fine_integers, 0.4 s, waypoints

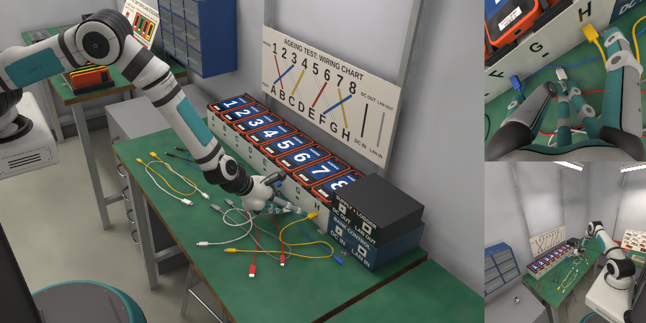R 668 -373 37, 67 -9 -74, -74 -10 -66, 0, tips 0 -5 148, 89 -29 145, 6 4 151, -7 4 151, -89 -29 145. Base. Camera 89 -1151 861, 42 71 -57, 86 -52 -1
66835,-37341,3673,-18887,17685,-8164,0,0,-466,14769,8932,-2918,14522,643,427,15059,-741,404,15073,-8897,-2872,14537,0,0,0

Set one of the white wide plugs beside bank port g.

66184,-37723,2412,-18952,17702,-8230,37,0,644,14102,8903,-2897,14537,-385,-527,14417,347,-451,14424,-8892,-2859,14544,14,-6,2
